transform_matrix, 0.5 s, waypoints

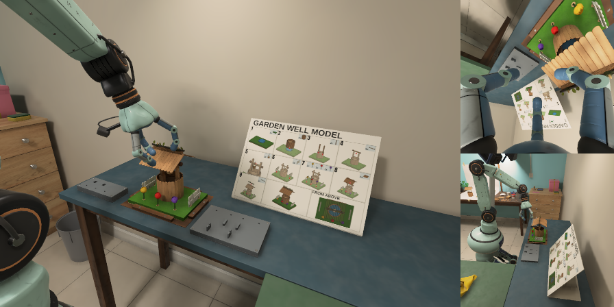R 322 -28 213, 25 -31 -92, 96 17 21, 63, tips 0 -40 142, 34 20 142, -34 20 141. Base. Camera -148 -398 454, 87 31 -37, 35 -94 4
matrix: -0.096 0.963 0.251 0.322 0.936 0.173 -0.307 -0.028 -0.339 0.205 -0.918 0.213; gripper: 0.063; thumb: 0.000 -0.040 0.142; index: 0.034 0.020 0.142; middle: -0.034 0.020 0.141
base: 0.000 0.000 0.000

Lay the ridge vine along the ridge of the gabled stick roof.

matrix: -0.103 0.960 0.262 0.313 0.927 0.188 -0.326 -0.033 -0.362 0.209 -0.909 0.209; gripper: 0.064
